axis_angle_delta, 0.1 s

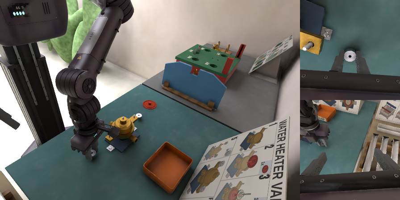R 385 -270 194, 74 30 -60, 42 -91 5, 110. L 469 -77 19, 0 0 -100, 28 -96 0, 25. Base. Camera 799 -279 548, -42 68 -61, 80 59 11

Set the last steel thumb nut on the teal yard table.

right position: 0.0 0.0 0.0; rotation: -1.00 0.00 0.05 0.1
left position: 0.0 0.0 -0.1; rotation: -0.25 -0.24 0.94 0.2; gripper: 3.7
base: 0.0 0.0 0.0
